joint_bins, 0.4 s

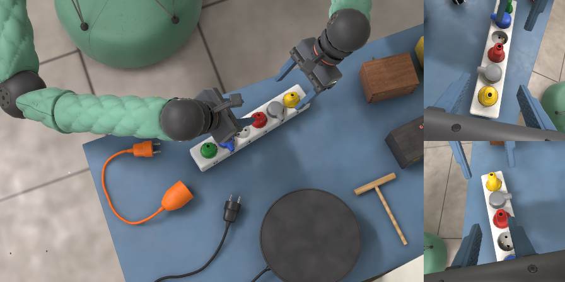R joints 63 16 -44 88 -96 91 -39, 847 88 917, -7 65 -76, 99 12 2, 39. L joints 54 37 -30 97 -94 95 -36, 842 206 909, 10 -61 -78, -99 -15 0, 70. Torso joints 498. Camera 1304 -104 2395, -28 7 -96, 39 92 -5

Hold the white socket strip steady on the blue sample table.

132 122 123 117 128 131 123 90 128 127 127 127 128 128 127 162 128
